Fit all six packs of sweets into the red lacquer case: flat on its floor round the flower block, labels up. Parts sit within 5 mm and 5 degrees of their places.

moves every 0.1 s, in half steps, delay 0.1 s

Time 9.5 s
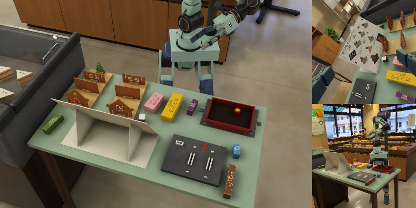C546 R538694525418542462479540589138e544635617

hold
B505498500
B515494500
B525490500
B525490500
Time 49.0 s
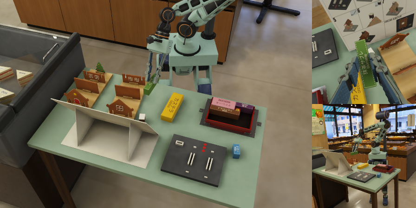C546 R495733516477583449409500540026e588655582

R625524484502496499500
R623524485499496498500
R623524485499496498500
R622524483
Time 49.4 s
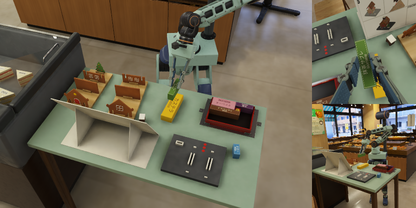C546 R521738513478583448408500539026e609671595

R619522481499496498500
R619522481499494498500
R620524483e530566554
R621524482501496497500e525564548
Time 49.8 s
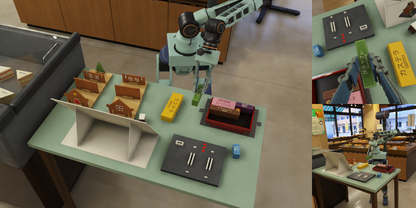C546 R548744509479583448407499536026e620686610

R619522481
R621522482501496497500
R619524481500494500500
R619526481e509546518
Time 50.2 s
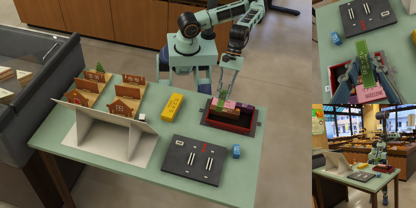C546 R574749504480583448406499535026e625700620

R619528481499496498500e508544511
R610536481501494497500e507538505
R589546485
R566552488499496498500
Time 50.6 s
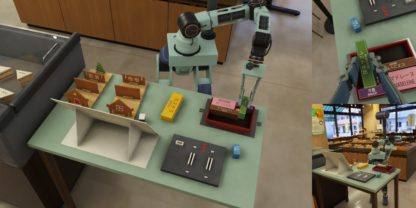C546 R599756500481583448405499532026e627710623

R533544494
R511530499
R500514500
hold
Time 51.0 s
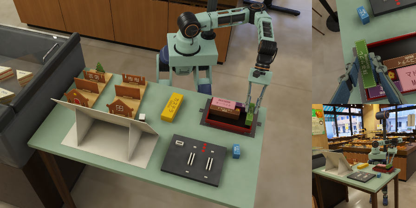C546 R606764498482583447405500531026e627716623

hold
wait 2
R497504499500502500500
R495508498
R497510499
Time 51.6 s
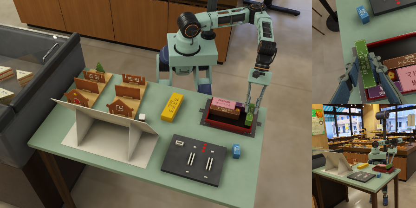C546 R605765498482583447405500531026e627716623

R498510501
R501512502
R501516502
R501516502
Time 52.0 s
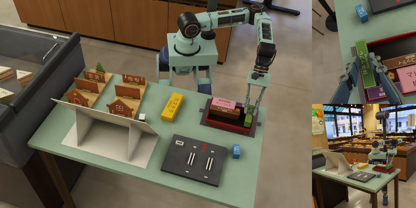C546 R605767498482583447405500532026e628717623

R501512502
R502516499
R504522498e501514497
R502522499e501516497
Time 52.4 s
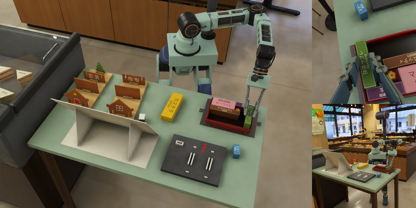C546 R605771499482583447405500532026e628718624

R500518500e501514497
R500512500
R500508500
hold
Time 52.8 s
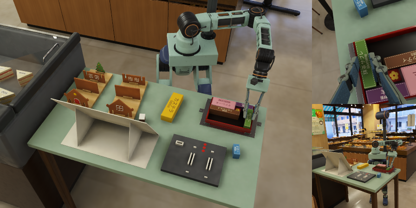C546 R605775498482583447405500532026e628722623

hold
R500500500
hold
R500500500499500498510
R500500500500500500509
hold
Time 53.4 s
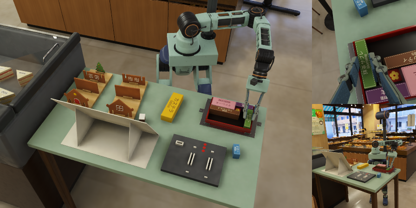C546 R605775498482583447405500532026e628722624

hold
hold
hold
R500486500
R494470501502500499540
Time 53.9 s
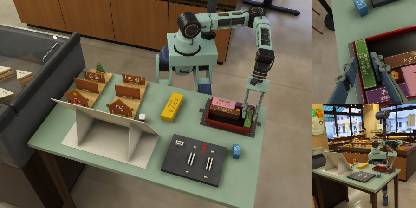C546 R605775498482583447405500532035e628722623

R470458502502502499540
R443456503502502499540
R420462503502502499500e499468485
R405472504502502499500
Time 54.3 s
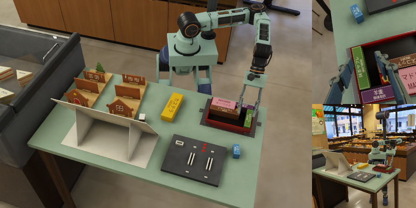C546 R599767499482583448405500532061e628715622

R399480505502502499500
R399486505503504501500e495462464
R397490506504504500500e496470454
R395492507
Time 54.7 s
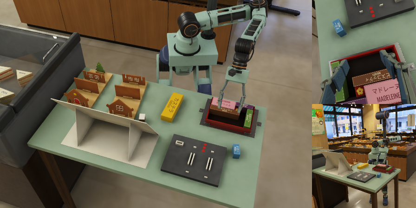C546 R577762500482585450406501534077e627706616

R395496507503502501500
R397500506503504501500e486466435
R397502506504504500500e485470429
R399504505504504500500e477468422
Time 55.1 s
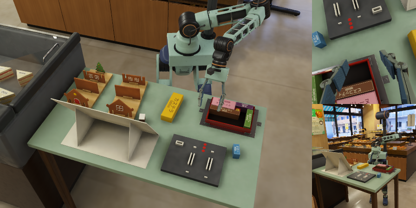C546 R555762502483586452406501535077e624698603

R397506506e471468418
R397510506503502501500e464470413
R398516508503504501500e455474409
R400522507503504501500e452480408
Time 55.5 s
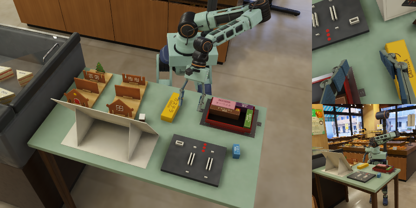C546 R532763504482587455407500537077e617690584

R409528507503502501500e448488410
R424534506502502499500e451498419
R453534504502502499500
R477530503
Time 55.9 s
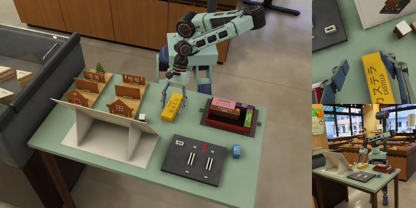C546 R512769506483588456408501538077e606687564

R492518502
R498506501
hold
hold
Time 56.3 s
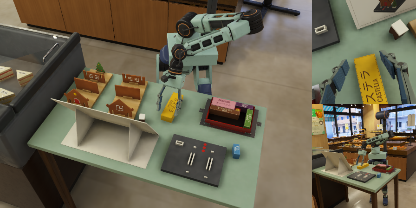C546 R509774506483588457408500538077e603688560

R500510500
R501518502
R501520502
R501518502
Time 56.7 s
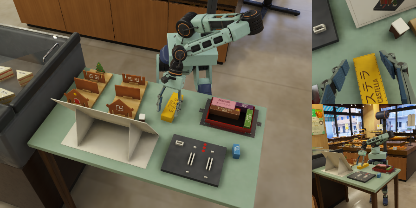C546 R509776506482588457408500539077e604689560

R500512500
hold
hold
R502500499500500500468
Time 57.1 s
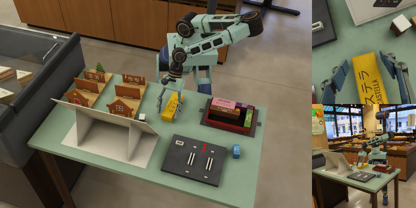C546 R509778506482588457408500539077e603690559

hold
R500500500
hold
hold
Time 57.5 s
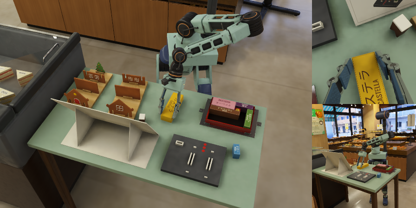C546 R510778506482588457408500539056e604690559

hold
hold
hold
R504478498500496500500
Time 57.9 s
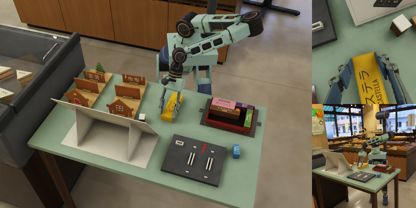C546 R510778506482588457408500539055e604690559

R512458498500492500500e507482521
R534448496500482500500
R555448489500470500500
R564458489500464500500
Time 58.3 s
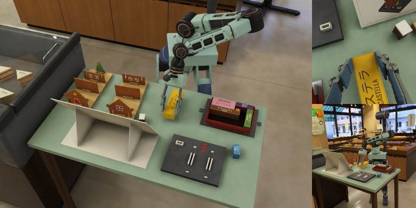C546 R513771506485588455405500532055e605687563

R566470488500464500500e510478536
R569476489502462499500e507482530
R569482489502460499500e503480528
R569484489500462500500e500482525
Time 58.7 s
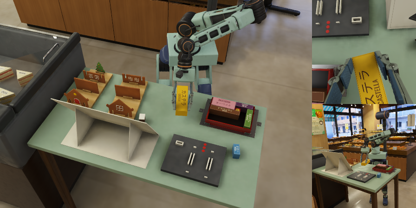C546 R528764503498588453400500504055e607681572

R570486491501462497500e499482521
R569490489502462499500
R569492489502462499500
R570492491499462498500
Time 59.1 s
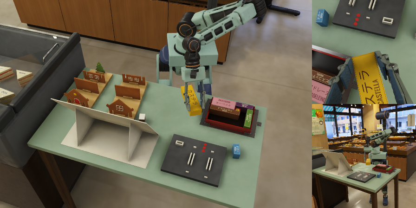C546 R543761501511589455403500475055e608678577

R565494491499462498500e497490508
R567496490502462499500
R567496490502462499500
R568496492500462500500
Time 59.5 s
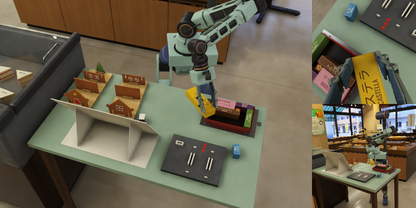C546 R558760498524589460415500448055e607675580

R565498491500464500500e499498498
R568500492502464499500e499502494
R568502492502462499500e497502490
R568504492500462500500e496504488
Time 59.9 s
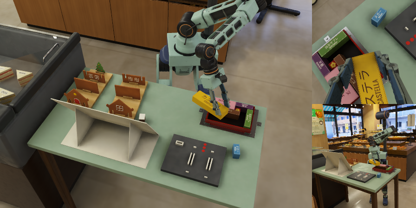C546 R573759496535589469433501426055e607675580

R565506491499462498500e498506488
R563510492499464498500
R556512491500470500500
R538516496500478500500
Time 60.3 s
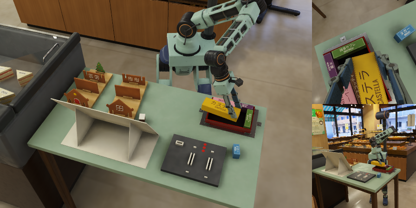C546 R587761494543588481457501410055e606676577

R520520499500488500500
R509514500
hold
hold
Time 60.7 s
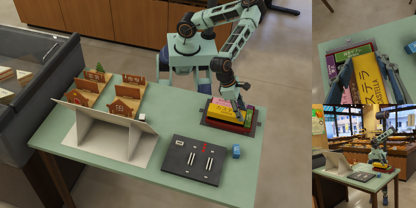C546 R593765493545588486467501406055e606678575

hold
R500510500501498502500
R503520501
R504520503
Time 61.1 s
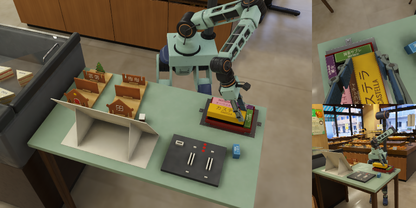C546 R593765493544588486468501405055e607678575

R505516504
R505514504
R501512502e506512499
R499516498e506514495
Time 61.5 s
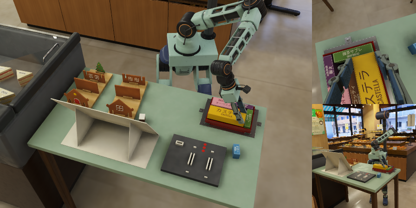C546 R594770493544589486468501405055e607680574

R499520498e505512493
R498520501
R498518501
R500514500
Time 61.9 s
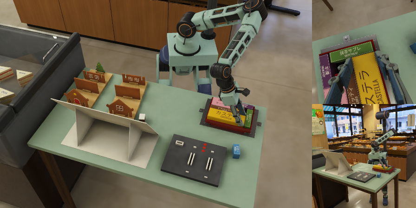C546 R594774493545588486468501405055e608682573

R500508500
hold
hold
R500502500500500500510
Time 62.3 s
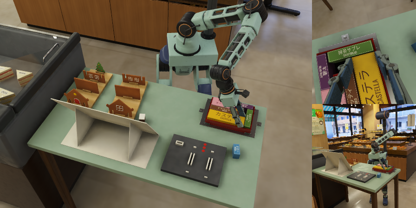C546 R594776493544588486468501405055e609683572

R500502500500500500509
hold
hold
hold
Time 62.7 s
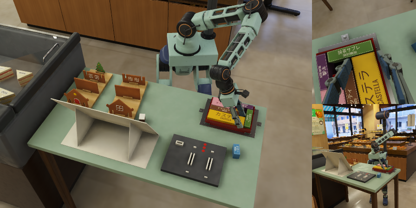C546 R594776493545588486468501405064e609683572

hold
R500486500
R499470494500500500513
R492458472499496498500
R487458448499490498500e473500458
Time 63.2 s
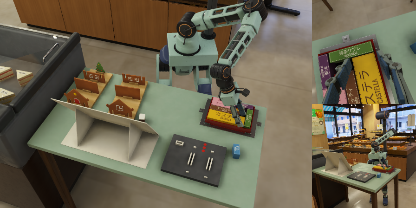C546 R594773493544588486468501405065e608682573

R481470424499488498500e464516431
R477482408499486498500e452524412
R474496403499484498500e442532406
R473506401498484496500e437542409
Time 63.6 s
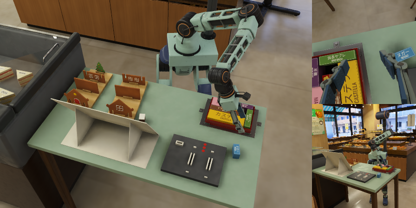C546 R590766477546588490477501403077e600684559

R477520408497486495500
R479530421497490495500
R487534448498494496500
R496532475
